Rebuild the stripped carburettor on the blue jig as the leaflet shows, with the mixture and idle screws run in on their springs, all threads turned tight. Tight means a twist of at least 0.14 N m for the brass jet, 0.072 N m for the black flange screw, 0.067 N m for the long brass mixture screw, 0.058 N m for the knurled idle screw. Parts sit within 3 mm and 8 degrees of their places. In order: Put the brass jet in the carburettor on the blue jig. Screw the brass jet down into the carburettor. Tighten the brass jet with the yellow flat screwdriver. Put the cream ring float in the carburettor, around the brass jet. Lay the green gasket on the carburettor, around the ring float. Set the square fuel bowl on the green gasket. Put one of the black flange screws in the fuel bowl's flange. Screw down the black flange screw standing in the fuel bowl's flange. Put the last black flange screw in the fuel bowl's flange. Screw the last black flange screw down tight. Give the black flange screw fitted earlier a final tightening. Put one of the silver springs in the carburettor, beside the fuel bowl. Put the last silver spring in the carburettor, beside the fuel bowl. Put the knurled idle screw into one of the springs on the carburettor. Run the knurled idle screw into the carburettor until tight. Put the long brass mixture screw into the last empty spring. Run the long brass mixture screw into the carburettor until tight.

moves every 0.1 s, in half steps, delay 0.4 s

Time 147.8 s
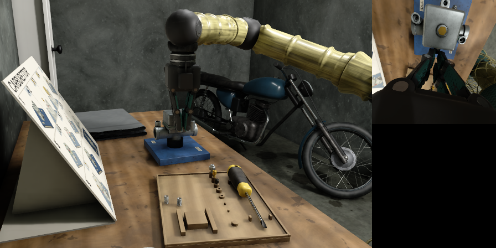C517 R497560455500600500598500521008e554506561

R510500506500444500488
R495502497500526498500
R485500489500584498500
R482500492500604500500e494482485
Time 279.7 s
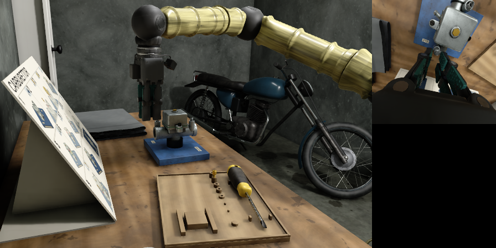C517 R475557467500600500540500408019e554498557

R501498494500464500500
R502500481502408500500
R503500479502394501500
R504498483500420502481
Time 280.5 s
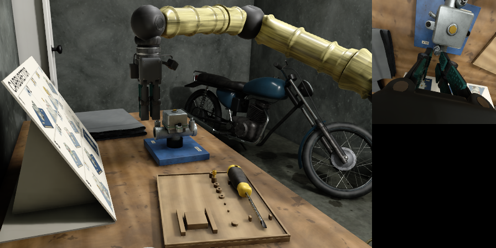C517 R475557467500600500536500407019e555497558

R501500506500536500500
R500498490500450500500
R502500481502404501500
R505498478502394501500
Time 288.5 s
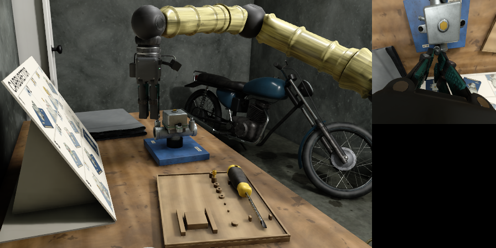C517 R474557470500600500485500401013e556495559

R500500502500516500500
R495500515500582500500
R499498521500606500500
R500498518500594500506
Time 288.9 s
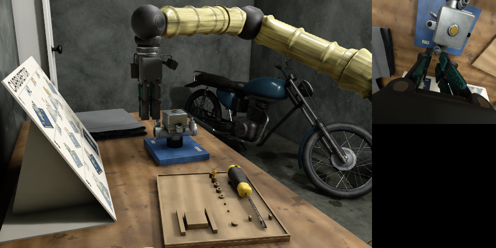C517 R475557467500600500539500408019e554497558

R501498504500520500500
R499498488500440500500
R501502479502402500500
R506500480502394501481
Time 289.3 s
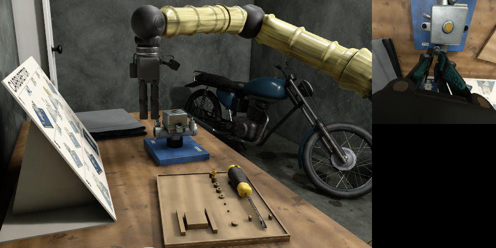C517 R474557469500600500500500400012e556495558

R506500490500448500500e494516501
R499498506500534500500
R495500515500590500500
R499500521500608500500
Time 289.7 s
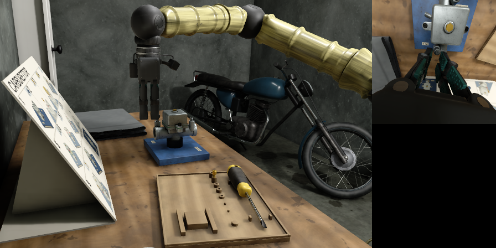C517 R474557468500600500523500403019e555496558

R500500516500584500506
R500500500500502500500
R499500486502428500500
R503500479502396500500
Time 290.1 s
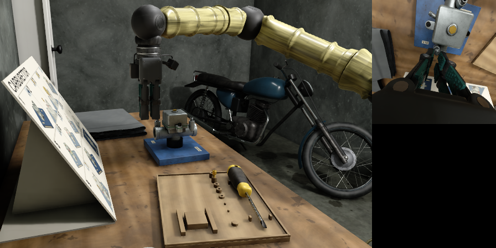C517 R474557468500600500516500401012e555497558

R506498480500398500481
R502498493500464500500
R496500509500550500500
R496498517500598500500
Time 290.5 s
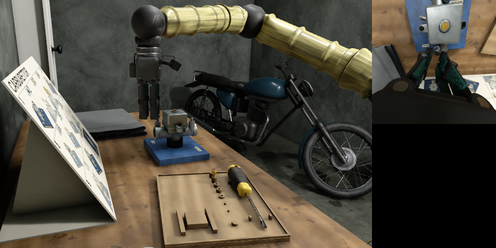C517 R474557469500600500508500400019e555496558

R499498521500608500500
R501498514500568500506
R501498498500484500500
R500498484502418500500e487520497
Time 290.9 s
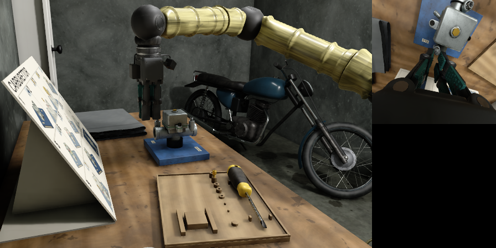C517 R475557467501600500531500405012e555497558

R503502479502394501500
R504500483500406502481
R503498497500482500500
R496498511500564500500
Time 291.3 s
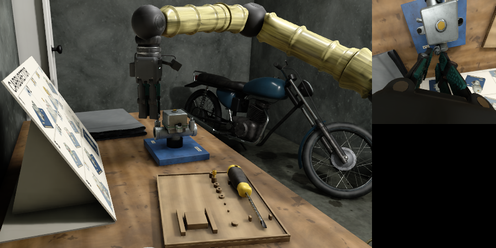C517 R474557470500600500493500400019e556495558

R496500519500602498500
R499500521500608498506
R500498510500554500500
R501498494500466502500
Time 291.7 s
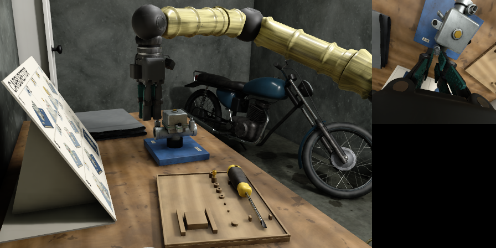C517 R475557467500600500544500410013e554498558

R500500482502410501500
R503500479502394500500
R505500485502420500481
R502500500500498500500
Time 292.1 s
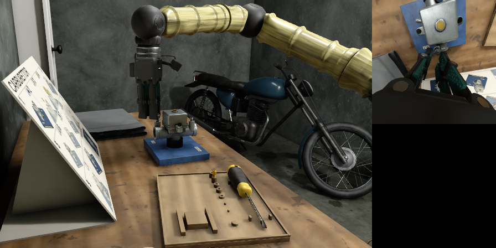C517 R474557470501600500483500402018e556495559

R497500513500574500500
R496498519500604500500
R501498520500602500506
R502498508500536500500e505500505
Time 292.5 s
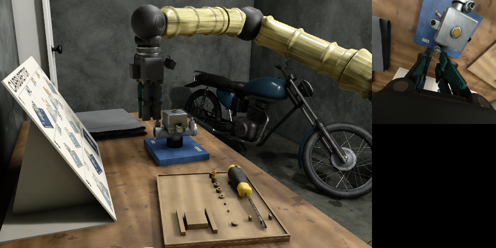C517 R475557466500600500547500412019e554498557

R500498492500452500500
R500500482502404500500
R503498479502392501500
R505500485500434500481
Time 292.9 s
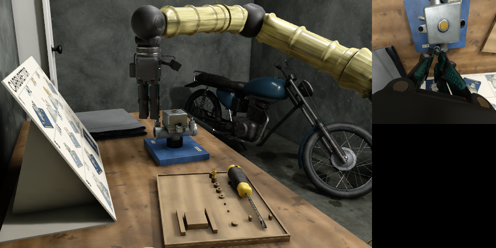C517 R474557469500600500494500400012e556495558

R500500502500518500500
R495500515500582500500
R499498521500606500500
R500498518500594500506
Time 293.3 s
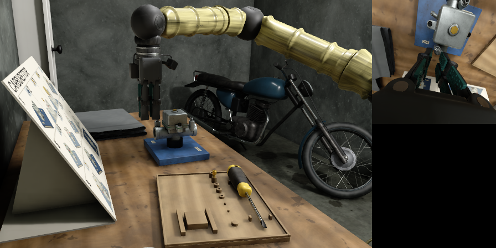C517 R475557467500600500539500408019e554498558

R501498504500520500500
R501498487500438500500
R501502479502400500500
R506500480502394500481
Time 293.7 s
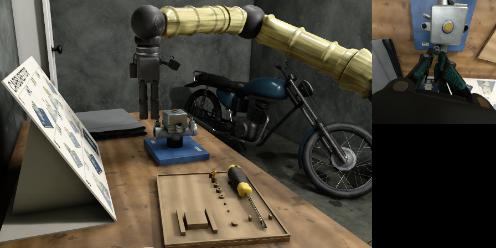C517 R474557469500600500500500400012e556496558

R504500491500448500500
R499500506500534500500
R496498517500590500500e510490506
R499498521500608500500
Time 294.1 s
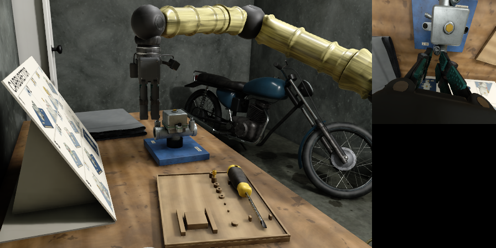C517 R474557468500600500524500403019e555497558

R500498516500584500506
R500498500500504500500
R501498485500428500500
R503502479502396500500
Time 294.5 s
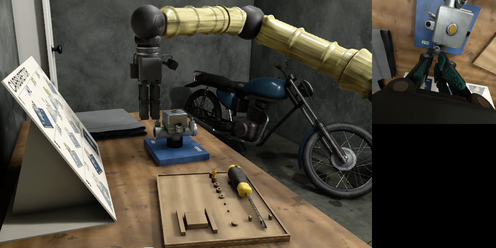C517 R474557468500600500516500401012e555497558

R506500480502398501481
R502500493500466500500
R498498509498550500500
R496500519500596500500
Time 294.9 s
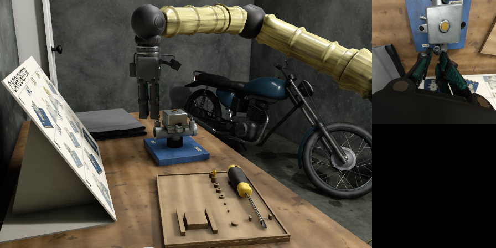C517 R474557469500600500508500400019e555496558

R499500521500608500500
R501500514500568500506
R501498498500484500500
R500498484502418500500
